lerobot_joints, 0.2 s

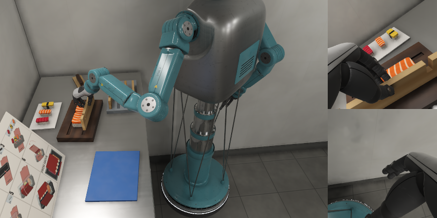R joints -53 -9 9 88 -30 -12 106, 11 -247 731, 29 42 -86, 17 -91 -38, 96, tips 15 -12 123, 21 106 124, 4 106 125. L joints -25 44 25 115 35 -64 50, 355 489 1012, 13 -22 -97, -76 -65 4, 7, tips 15 -36 125, 21 -59 125, 4 -58 126. Torso joints 477. Base. Camera -550 1013 1794, 49 -59 -64, -76 -65 1
{"right_j1.pos": -53.4, "right_j2.pos": -8.9, "right_j3.pos": 8.7, "right_j4.pos": 88.1, "right_j5.pos": -29.6, "right_j6.pos": -12.0, "right_j7.pos": 106.5, "right_grip.pos": 100, "right_thumb_x.pos": 15.1, "right_thumb_y.pos": -12.1, "right_thumb_z.pos": 123.1, "right_index_x.pos": 21.2, "right_index_y.pos": 105.7, "right_index_z.pos": 124.2, "right_middle_x.pos": 4.1, "right_middle_y.pos": 106.3, "right_middle_z.pos": 125.3, "left_j1.pos": -24.8, "left_j2.pos": 44.2, "left_j3.pos": 24.9, "left_j4.pos": 115.2, "left_j5.pos": 34.6, "left_j6.pos": -64.1, "left_j7.pos": 49.9, "left_grip.pos": 8, "left_thumb_x.pos": 15.3, "left_thumb_y.pos": -36.3, "left_thumb_z.pos": 124.6, "left_index_x.pos": 20.6, "left_index_y.pos": -58.7, "left_index_z.pos": 125.3, "left_middle_x.pos": 3.6, "left_middle_y.pos": -58.4, "left_middle_z.pos": 125.8, "t1.pos": 477.4, "forward.pos": 0.0, "left.pos": 0.0, "turn_left.pos": 0.0}

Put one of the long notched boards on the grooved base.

{"right_j1.pos": -53.3, "right_j2.pos": -8.9, "right_j3.pos": 8.7, "right_j4.pos": 87.9, "right_j5.pos": -29.7, "right_j6.pos": -11.9, "right_j7.pos": 106.5, "right_grip.pos": 100, "right_thumb_x.pos": 15.0, "right_thumb_y.pos": -12.0, "right_thumb_z.pos": 123.1, "right_index_x.pos": 21.2, "right_index_y.pos": 105.6, "right_index_z.pos": 124.3, "right_middle_x.pos": 4.0, "right_middle_y.pos": 106.3, "right_middle_z.pos": 125.3, "left_j1.pos": -25.4, "left_j2.pos": 44.9, "left_j3.pos": 24.0, "left_j4.pos": 113.9, "left_j5.pos": 35.2, "left_j6.pos": -61.5, "left_j7.pos": 48.7, "left_grip.pos": 0, "left_thumb_x.pos": 15.6, "left_thumb_y.pos": -48.0, "left_thumb_z.pos": 120.8, "left_index_x.pos": 20.3, "left_index_y.pos": -52.0, "left_index_z.pos": 123.0, "left_middle_x.pos": 3.9, "left_middle_y.pos": -53.7, "left_middle_z.pos": 123.9, "t1.pos": 477.9, "forward.pos": 0.0, "left.pos": 0.0, "turn_left.pos": 0.0}
